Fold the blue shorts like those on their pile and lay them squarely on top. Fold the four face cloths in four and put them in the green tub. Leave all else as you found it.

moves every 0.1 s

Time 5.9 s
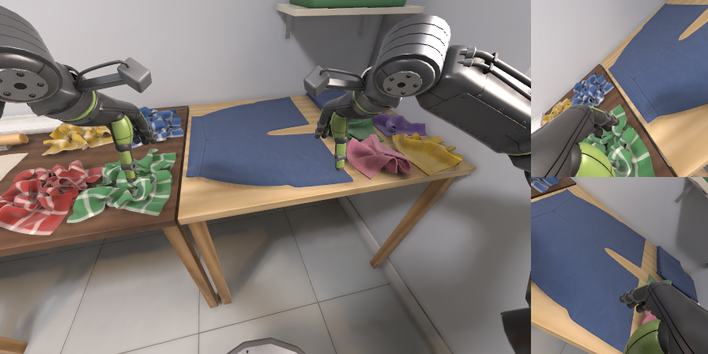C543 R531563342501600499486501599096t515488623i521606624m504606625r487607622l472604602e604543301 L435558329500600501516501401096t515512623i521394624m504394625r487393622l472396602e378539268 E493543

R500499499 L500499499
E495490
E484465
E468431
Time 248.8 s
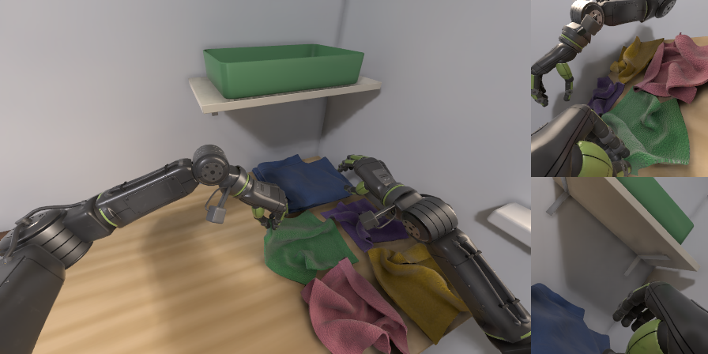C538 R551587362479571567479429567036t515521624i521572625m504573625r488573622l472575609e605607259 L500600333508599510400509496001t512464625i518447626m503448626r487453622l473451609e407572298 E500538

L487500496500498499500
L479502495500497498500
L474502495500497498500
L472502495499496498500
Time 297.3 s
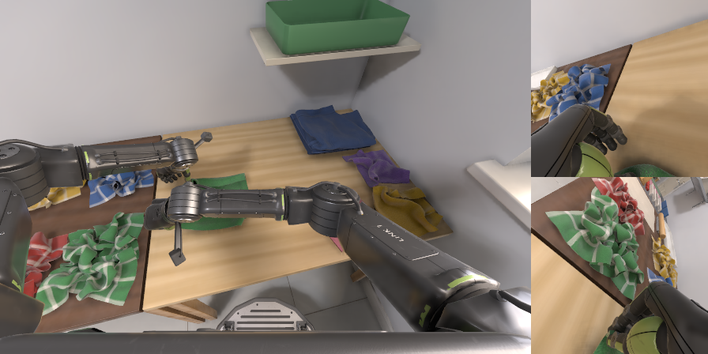C552 R430636311498595531400500494000t515540626i520551626m503552626r487547622l472549609e532588300 L423640359500600500585500447041t515482625i521427626m503427626r487427622l472425610e396560296 E500552

L501490499499503500500e497498498
L501491499500503500500t500498500m500498500e496495498
L502490499500504500500
L502490499500504500500
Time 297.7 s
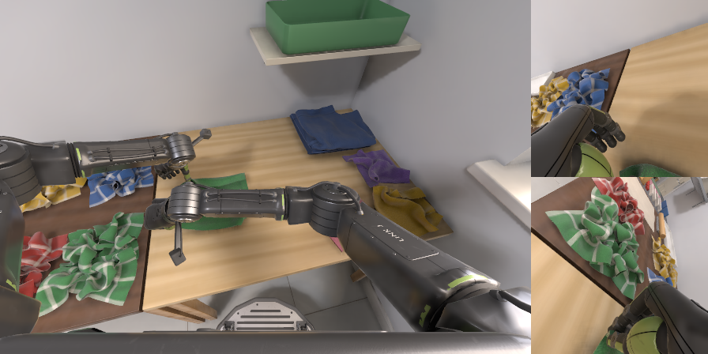C552 R431635311498595531400500494000t515540626i520551626m503552626r487547622l472549609e532588300 L423637359500600500582500443045t515483624i521423625m504423625r488424621l472422609e395557295 E500552

L502489500500503500500
L502490500500503500500
L502489500500503500500
L502489500500503500500
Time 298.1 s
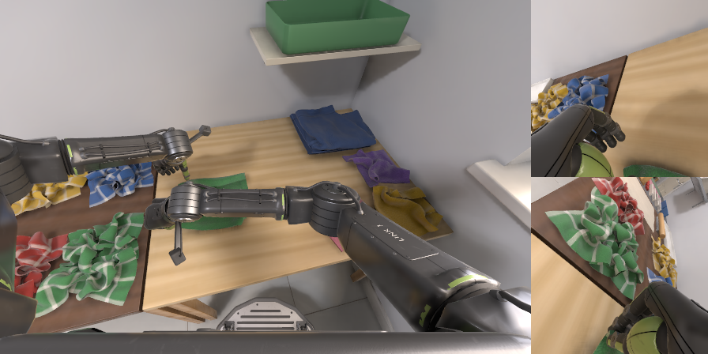C552 R431635312498595531400500494000t515540626i520551626m503552626r487547622l472549609e532588301 L423633360500600500579500439045t515483625i521423625m504423625r488423621l472421609e393555294 E500552

L503489500500503501500
L503489500500503500500
L503488500500504500500
L502489499500504500500
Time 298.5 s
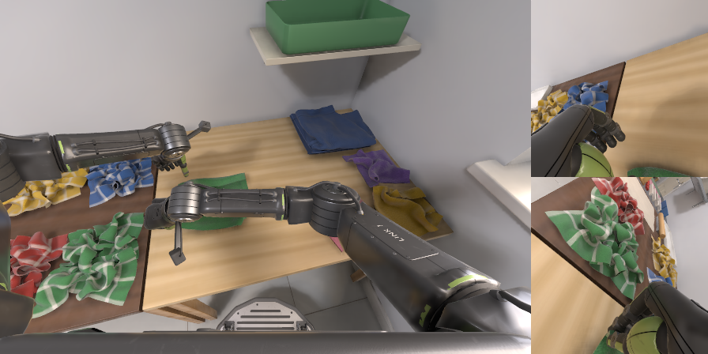C552 R431635312498595531400500494000t515540626i520551626m503552626r487547622l472549609e532588301 L424628360500600500576500435045t515483625i521423625m504423625r488423621l472421609e392553293 E500552

L502493499
hold
hold
hold
L500502498501502501500t500510500i500490500m500490500r500490500l501492500
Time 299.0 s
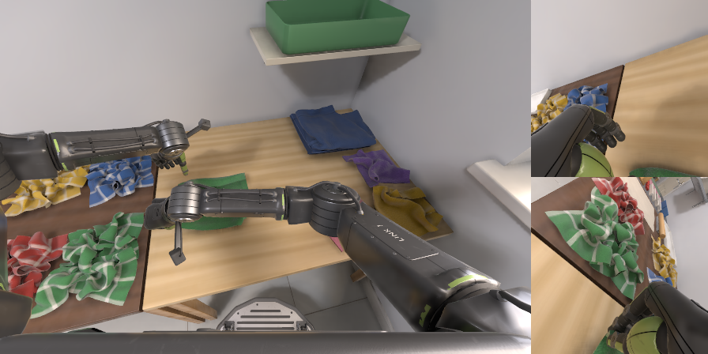C552 R431635312498595531400500494000t515540626i520551626m503552626r487547622l472549609e532588301 L424627360500600499575500434045t515483625i521423625m504423625r488423621l472421609e392553293 E500552

L499505496502505501500
L498510494502507501500i500492500m500492500
L498513493502509502500r500497500
L499514494502510502500l500499500
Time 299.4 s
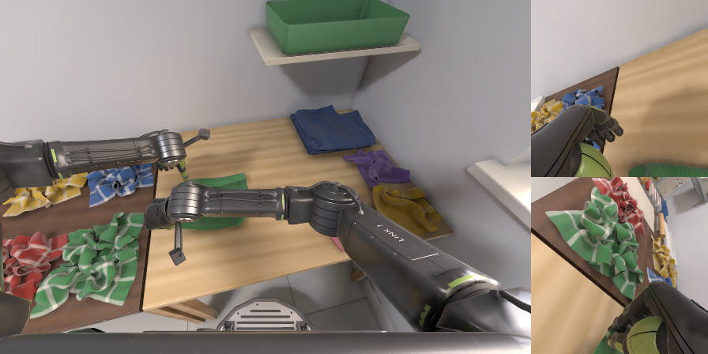C552 R431635312498595531400500494000t515540626i520551626m503552626r487547622l472549609e532588301 L423631359498600502568503426064t515492625i521414625m504414625r488414621l473413609e390555291 E500552

L500515495502510502500e497505496
L502517497502510501500e499505498
L504518498502509501500l500499500
L505518497502509501500
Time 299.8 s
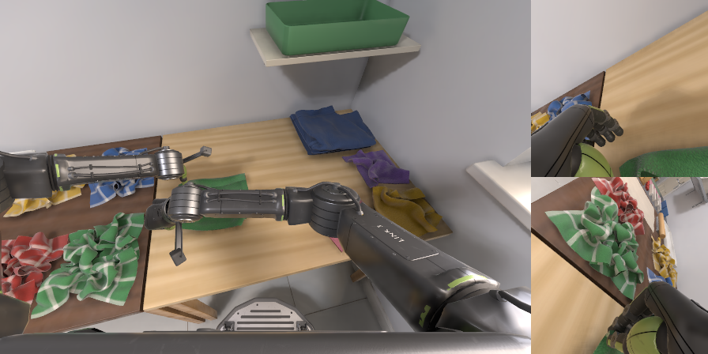C552 R431636312498595531400500494000t515540626i520551626m503552626r487547622l472549609e532588300 L424640358496600505556507417064t515493625i521414625m504414625r488413621l473412609e389558289 E500552

L505513499502509501500l500499500
L504507501502508501500
L504502505503507501500
L502499511503507501500
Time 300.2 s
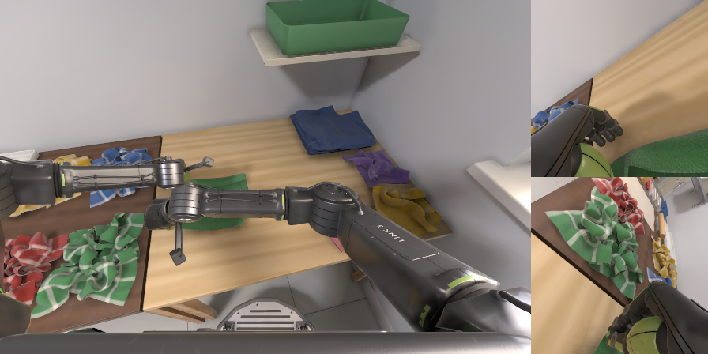C552 R431636312498595531400500494000t515540626i520551626m503552626r487547622l472549609e532588301 L425644359495599509545510411064t515493625i521414625m504414625r488413621l473411609e389560289 E500552

L501498516502507501500
L501497518503507501500
L503498517503508501500e504499504
L504498515503510500500e503499503
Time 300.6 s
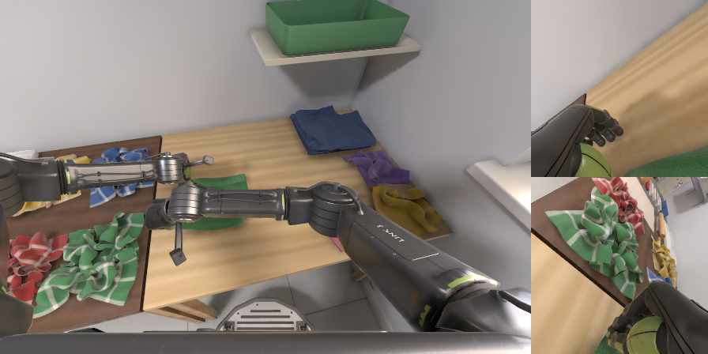C552 R431636312498595531400500494000t515540626i520551626m503552626r487547622l472549609e532588300 L425644367495599513535514407064t515493625i521414625m504414625r488413621l473411609e390560290 E500552

L505497515504512500500e502499502
L506497514504513501500
L508497513504513501500
L507497510503510500500
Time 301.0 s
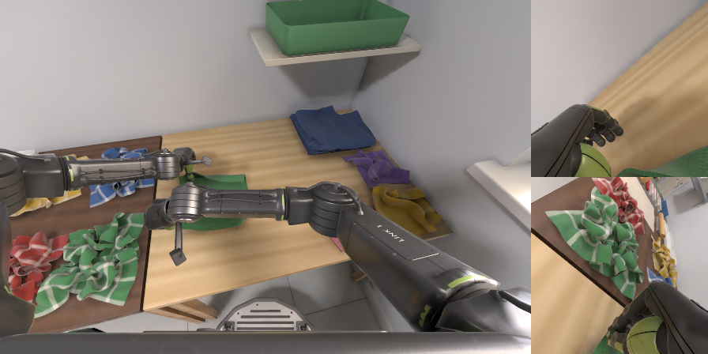C552 R431636312498595531400500494000t515540626i520551626m503552626r487547622l472549609e532588300 L428643373497598519516519403064t515493625i521414625m504414625r488413621l473411609e391560291 E500552

L506498507502507500500
L504498503501504500500
hold
hold
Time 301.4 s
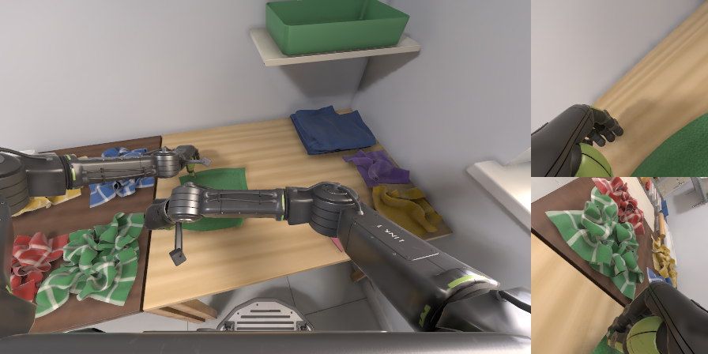C552 R431636312498595531400500494000t515540626i520551626m503552626r487547622l472549609e532588300 L429643376498598520509521403064t515493625i521414625m504414625r488413621l473411609e392560292 E500552

R501499500 L500494497500503501500t500494500i500506500m500506500r500506500l500506500
L499489496500508501500t500498500i500502500m500501500
R502499501 L498483495499512501500t500488500i500507500m500503500r500506500l500505500
R502500501 L498481493498516502500t500496500i500505500m500505500r500505500l500504500
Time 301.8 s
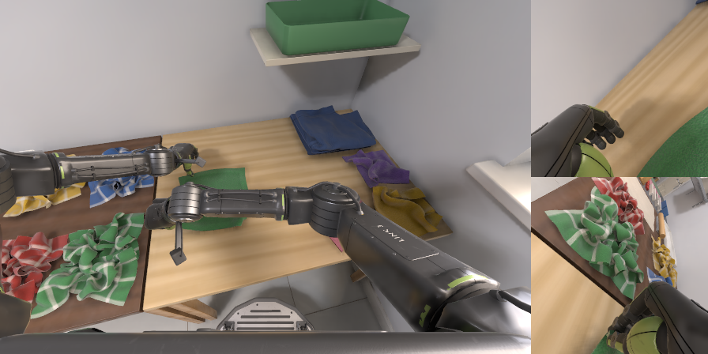C552 R431636312498595531400500494000t515540626i520551626m503552626r487547622l472549609e532588300 L429639374499598520498520402057t515489625i521417625m504416625r488419621l473417609e389556290 E500552

R502500501 L498484493498517502500t500496500i500505500m500505500r500505500l500505500
R502500500 L499490493498517502500t500497500i500505500m500505500
R502500500 L498495494499517502500i500502500m500501500
R501500500 L498498494499518502500t501484497i500508499m500504499
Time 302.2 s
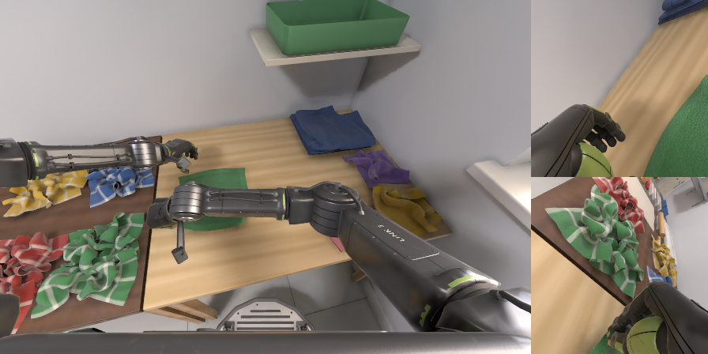C552 R431637313498595531400500494000t515540626i520551626m503552626r487547622l472549609e532589301 L428635372500598518472517405045t515483625i521424625m504422625r488424621l473422609e387548288 E500552

R501500500 L498499494499518501500t500495499i500503500m500502500
R501499500 L497497495500517501500t500487497i500507499m500505499
L497498495500513502500t499507501i500497500m500501500
L499498496500510501500
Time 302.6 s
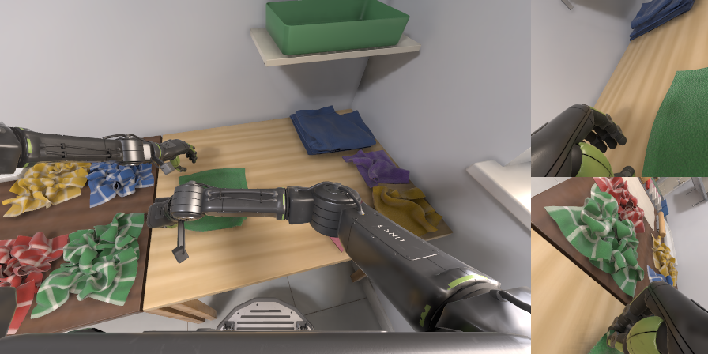C552 R431637313498595531400500494000t515540626i520551626m503552626r487547622l472549609e532589301 L427635370502599517450516415029t515472623i521430625m504426625r488424621l473422609e390541291 E500552

R501499499 L500498497500509500500i500495501m500499501e502500502
L499499496499510501500
R501500499 L498500494499513502500e498506499
R502499500 L498499494499516502500e497508498
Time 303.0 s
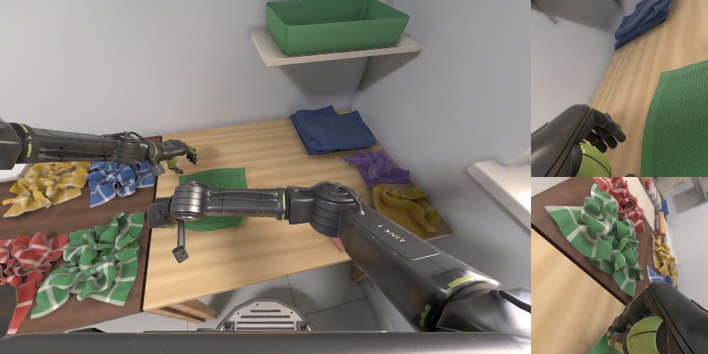C552 R431637313498595531400500494000t515540626i520551626m503552626r487547622l472549609e532589300 L426635368504599516436515424041t515481624i521424626m504425626r488424621l473422609e390540291 E500552

R502499500 L497500494499517502500t500501500
R501499500 L499499495500517502500
R501500500 L500500495500518501500e500513501
L500500495500518501500e500516502
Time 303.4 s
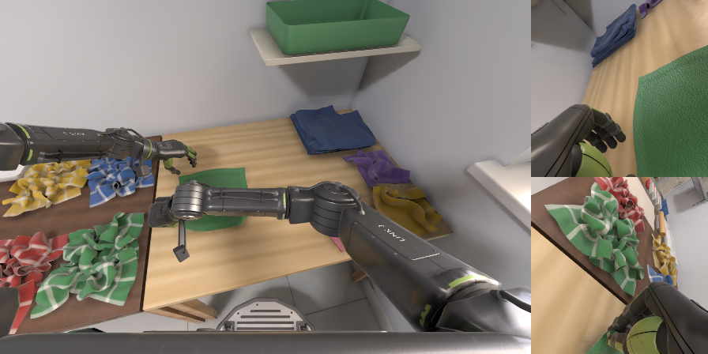C552 R431637314498595531400500494000t515540626i520551626m503552626r487547622l472549609e533589301 L425635366505599514418512444042t515482624i521424626m504425626r488424621l473422609e390544291 E500552

R501499500 L499500495499517502500e502514503
R502500500e499500500 L501499497500517502500e505514504
R502500501e499498501 L502502497500517501500
R502500501 L501504497500517501500e509518507
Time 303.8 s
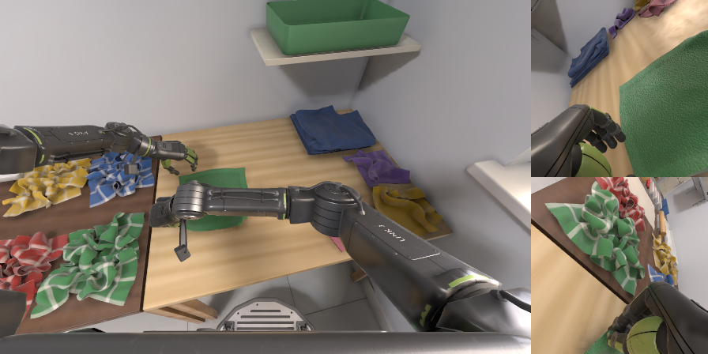C552 R432638314498595531400500494000t515540626i520551626m503552626r487547622l472549609e533588301 L425636365506599512406510467042t515482624i521424626m504425626r488424621l473422609e391549293 E500552

R502500501 L501511497501518502500e511525508
R502501501 L501518497501517502500
R502500502 L501516498501513501500
L502511498500509500500
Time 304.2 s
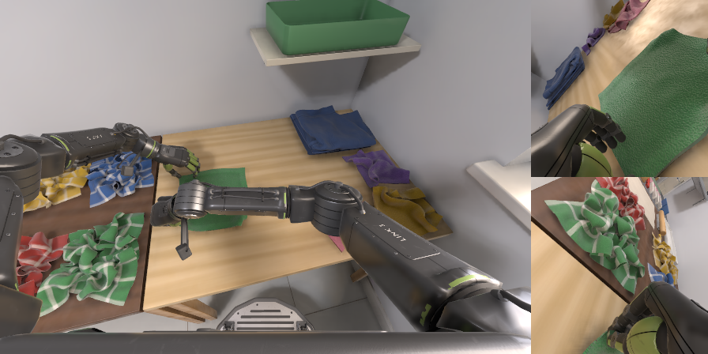C552 R432638315498595531400500494000t515540626i520551626m503552626r487547622l472549609e533588301 L425643364506599511401508491042t515482624i521424626m504425626r488424621l473422609e397559296 E500552

L502505498500505500500
hold
hold
hold
hold
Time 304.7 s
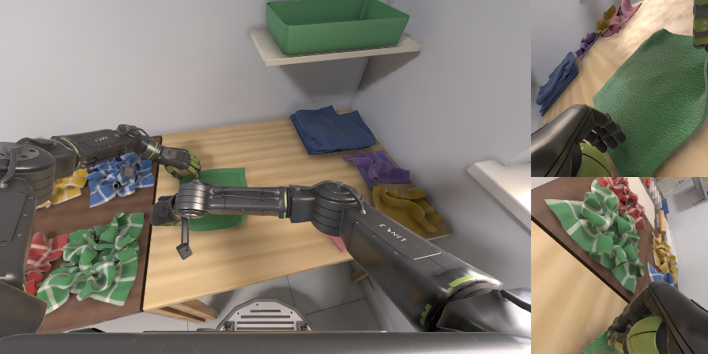C552 R432638315498595531400500494000t515540626i520551626m503552626r487547622l472549609e533588301 L425644364507599511400508495042t515482624i521424626m504425626r488424621l473422609e399561297 E500552

L501500499
L501501499
L501501499
L501501499
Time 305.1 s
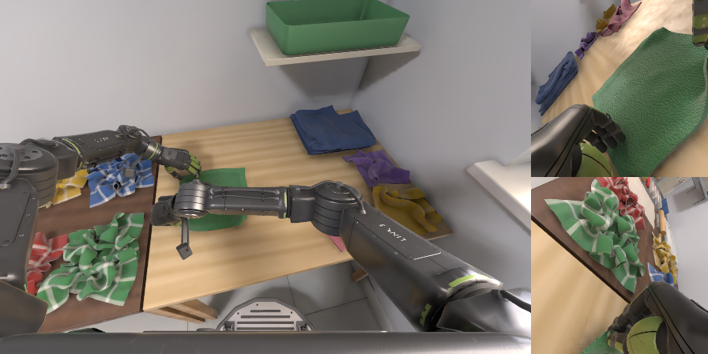C552 R432638315498595531400500494000t515540626i520551626m503552626r487547622l472549609e533588301 L425645364507599511400508495042t515482624i521424626m504425626r488424621l473422609e399561297 E500552

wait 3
L501501499
L501502498t501500501
L501502498
hold
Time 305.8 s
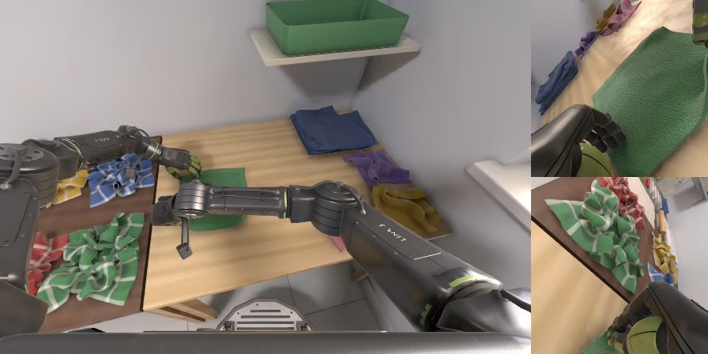C551 R432638315498595531400500494000t515540626i520551626m503552626r487547622l472549609e533588301 L425645365507599511400507495042t515481625i521424626m504425626r488424621l473422609e399562298 E500552

hold
L502503499497500502500t500495500i500506500m500505500r500505500l500505500
L502503499494500503500
R501499500 L502503499496500502500t500495500i500506500m500506500r500505500
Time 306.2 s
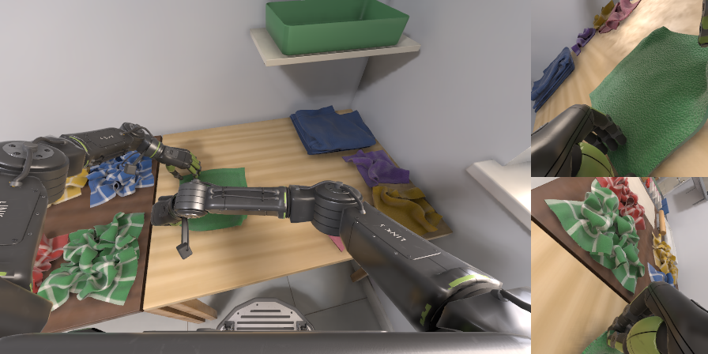C551 R432638316498595531400500494000t515540626i520551626m503552626r487547622l472549609e533588301 L425646365504600506400504494035t515480625i521429626m504429626r488428621l473427609e402562299 E500552

L502502498t500494500i500506500m500506500r500505500l500505500
Li500506500m500506500r500505500
Lt500494500i500506500m500506500r500505500l500505500
Lt501493500i500507500m500506500r500505500l500505500
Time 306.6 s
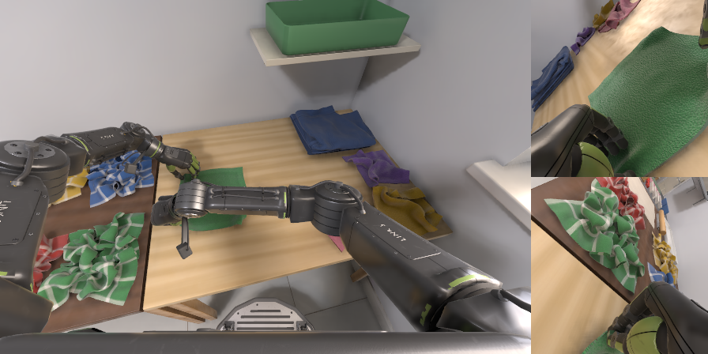C551 R432638316498595531400500494000t515540626i520551626m503552626r487547622l472549609e533588301 L425646365503600506400504494025t514476625i521436626m504436626r488434621l473432609e402562300 E500552

Lt501493500i500507500m500506500r500505500l500505500
Lt501493499i500507499m500506499r500505500l500505500
Lt501492499i500507499m500506499r500505500l500505500
Li500507500m500505500r500505500l500505500
